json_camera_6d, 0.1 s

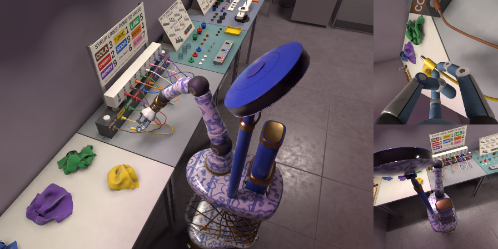R -288 20 1586, -67 70 23, 72 56 40, 18, tips 0 28 101, 10 5 146, -10 5 146. Base. Camera 2169, -1 -67 -74
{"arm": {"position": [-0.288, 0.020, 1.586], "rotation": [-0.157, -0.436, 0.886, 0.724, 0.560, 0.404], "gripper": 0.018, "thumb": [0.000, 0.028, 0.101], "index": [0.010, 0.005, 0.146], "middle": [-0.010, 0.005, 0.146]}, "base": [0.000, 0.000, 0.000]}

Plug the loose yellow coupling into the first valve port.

{"arm": {"position": [-0.294, -0.036, 1.603], "rotation": [0.064, -0.337, 0.939, 0.623, 0.748, 0.226], "gripper": 0.003, "thumb": [0.000, 0.028, 0.102], "index": [0.002, 0.005, 0.142], "middle": [-0.001, 0.003, 0.142]}, "base": [0.000, 0.000, 0.000]}
